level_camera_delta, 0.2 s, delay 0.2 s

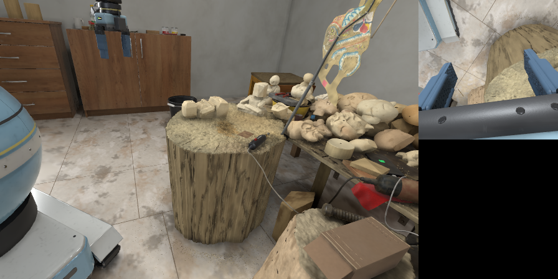R -330 79 799, 0 100 0, 40 0 92, 94. Camera 818, 3 45 89, 100 -6 0

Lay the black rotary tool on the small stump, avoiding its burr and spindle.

R515504495500496500496
